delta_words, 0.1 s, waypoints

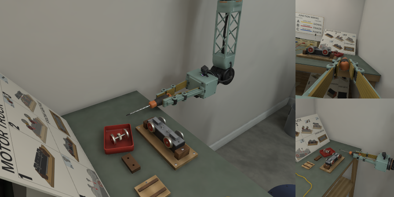R 69 440 688, -83 6 -55, -55 -2 83, 32. Camera 477, 0 54 84, 100 0 0

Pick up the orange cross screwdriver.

R up 61 tipaway 42 ccw 8 tipleft 14 close 32
